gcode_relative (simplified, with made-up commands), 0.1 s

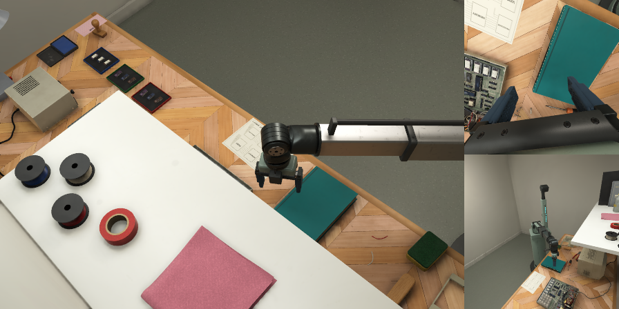R 897 17 134, -1 -3 -100, -97 25 1, 94. Camera 891 733 1297, 10 -58 -81, -99 1 -13

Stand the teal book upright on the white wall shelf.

G91 G1 X-3.7 Y13.5 Z-10.9 A0.3 B-0.5 C-4.1 S94.0
